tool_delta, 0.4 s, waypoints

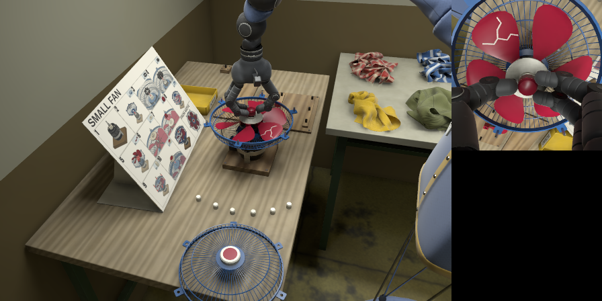R 50 614 952, 0 100 0, -100 0 -9, 21, tips 0 -24 159, 15 20 160, -15 20 160. Base. Camera 782, -3 62 78, 100 4 0

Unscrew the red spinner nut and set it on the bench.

R500500500500500495482t500510496i500493497m500494497 B500500500
